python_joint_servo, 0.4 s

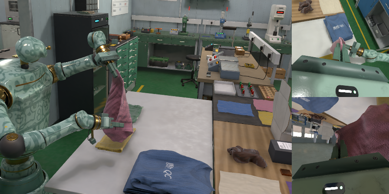R joints 83 43 -77 109 45 -34 26, 622 -50 1007, 68 66 -30, -72 55 -42, 3. L joints 119 23 -65 93 112 -105 -105, 572 29 1231, 61 -36 -71, -50 -87 1, 3. Torso joints 249. Base. Camera 974 -1239 1599, -18 92 -34, 98 21 5
right.servo_j([1.448, 0.752, -1.344, 1.906, 0.786, -0.598, 0.448])
right.gripper.move(0.003)
left.servo_j([2.080, 0.403, -1.139, 1.628, 1.947, -1.830, -1.836])
left.gripper.move(0.003)
torso.move(0.249)
base.move(0.000, 0.000, 0.000)

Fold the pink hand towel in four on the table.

right.servo_j([1.474, 0.756, -1.375, 1.906, 0.769, -0.585, 0.477])
right.gripper.move(0.000)
left.servo_j([2.326, 0.466, -1.477, 1.628, 2.026, -1.501, -1.957])
left.gripper.move(0.000)
